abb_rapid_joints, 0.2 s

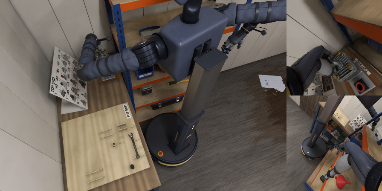R joints 72 143 -118 115 124 -70 -132, 17 -467 242, 0 0 -100, 13 99 0, 96, tips 15 -12 123, 21 106 124, 4 106 125, -13 107 122, -28 104 102. L joints 54 49 -66 85 62 -47 10, 615 252 204, -1 0 -100, -90 43 1, 4, tips 16 -34 123, 16 -61 124, 7 -44 72, -10 -40 64, -21 -39 58. Torso joints 932. Base. Camera -417 558 1135, 47 -30 -83, -58 -81 -4
T_ROB_R: MoveAbsJ [72.0,142.9,-117.9,115.3,123.6,-69.7,-132.0], vmax, fine, tool0;
T_ROB_R: g_MoveTo 96.0;
T_ROB_R: Set_thumb [15.0,-12.0,123.1];
T_ROB_R: Set_index [21.1,105.7,124.2];
T_ROB_R: Set_middle [4.0,106.2,125.3];
T_ROB_R: Set_ring [-12.5,106.7,121.6];
T_ROB_R: Set_little [-28.1,104.4,102.2];
T_ROB_L: MoveAbsJ [53.7,48.9,-66.1,85.5,61.5,-47.3,10.1], vmax, fine, tool0;
T_ROB_L: g_MoveTo 3.7;
T_ROB_L: Set_thumb [15.5,-33.6,123.0];
T_ROB_L: Set_index [15.9,-60.8,124.2];
T_ROB_L: Set_middle [6.6,-43.7,72.2];
T_ROB_L: Set_ring [-10.1,-40.1,64.2];
T_ROB_L: Set_little [-21.4,-39.3,58.1];
Set_torso [931.9];
Set_base [0.0,0.0,0.0];

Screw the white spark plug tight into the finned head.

T_ROB_R: MoveAbsJ [72.1,142.7,-117.9,115.0,123.7,-69.8,-132.0], vmax, fine, tool0;
T_ROB_R: Set_thumb [14.9,-11.9,123.1];
T_ROB_R: Set_index [21.1,105.6,124.3];
T_ROB_R: Set_middle [3.9,106.2,125.3];
T_ROB_L: MoveAbsJ [45.1,44.0,-54.7,90.7,37.2,-60.9,38.7], vmax, fine, tool0;
T_ROB_L: g_MoveTo 11.4;
T_ROB_L: Set_thumb [14.5,-27.6,124.0];
T_ROB_L: Set_index [14.6,-65.4,125.6];
T_ROB_L: Set_middle [6.6,-43.6,74.1];
T_ROB_L: Set_ring [-10.1,-39.8,66.0];
T_ROB_L: Set_little [-21.3,-39.0,59.5];
Set_base [0.1,0.0,0.0];
